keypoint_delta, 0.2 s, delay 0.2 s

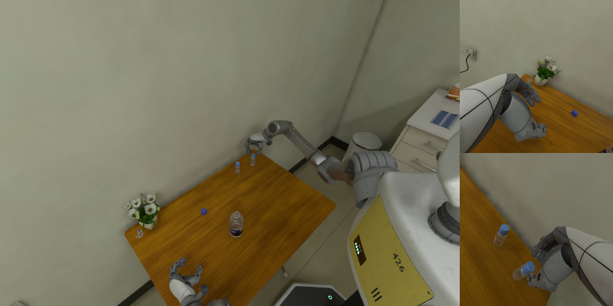R 140 915 1010, 0 100 0, -88 0 47, 35, tips 15 26 134, 26 76 135, 6 77 135, -11 44 71. L -146 894 358, 23 52 82, 96 0 -27, 46, tips 14 -20 134, 25 -81 135, 7 -82 135, -11 -44 71. Camera 1017, 0 67 74, 100 0 0

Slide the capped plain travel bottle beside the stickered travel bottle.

R501522500502501499494501503t500499500i500501500m500500500r500500500 L500500500504500499496500501t500500500i500500500m500499501r500501500
